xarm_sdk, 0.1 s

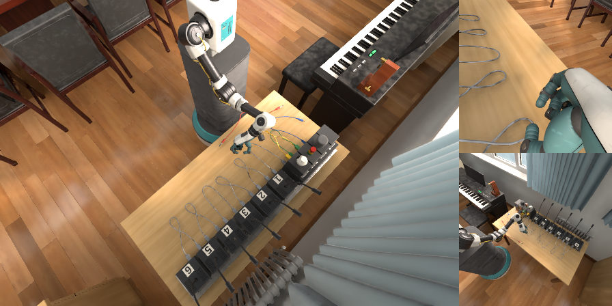R 517 -369 91, 34 -38 -86, -75 -66 0, 13, tips 17 27 106, 18 67 108, 6 43 75, -10 41 66, -22 39 60. Base. Camera 749 -706 1199, -24 25 -94, 73 68 0
arm.set_servo_cartesian([517.4, -369.1, 91.4, 179.9, -30.4, -48.3])
arm.set_gripper_position(115)
arm.move_thumb(17.5, 27.3, 106.2)
arm.move_index(17.6, 67.1, 107.5)
arm.move_middle(6.3, 43.5, 74.7)
arm.move_ring(-9.7, 40.6, 66.1)
arm.move_little(-21.5, 39.3, 59.7)
base.move(0.0, 0.0, 0.0)

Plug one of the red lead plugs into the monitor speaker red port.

arm.set_servo_cartesian([517.1, -366.9, 93.0, 179.7, -30.5, -48.2])
arm.set_gripper_position(112)
arm.move_thumb(17.7, 26.9, 106.5)
arm.move_index(17.6, 67.3, 107.6)
arm.move_middle(6.4, 43.5, 75.1)
arm.move_ring(-9.7, 40.8, 65.9)
arm.move_little(-21.4, 39.4, 60.0)
base.move(-2.3, 49.0, -5.7)
